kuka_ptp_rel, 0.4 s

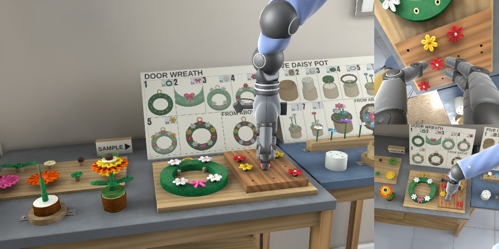R joints 128 10 -125 122 -48 18 -123, 582 45 70, 1 -1 -100, 78 -63 1, 38, tips 0 -31 177, 15 29 178, -15 29 178. Torso joints 491. Camera -99 582 442, 87 -40 -30, -43 -90 -5

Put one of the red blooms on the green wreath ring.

PTP_REL {A1 -0.70, A2 -0.23, A3 -0.28, A4 0.07, A5 0.06, A6 -1.07, A7 0.09}
GRIP(38.1)
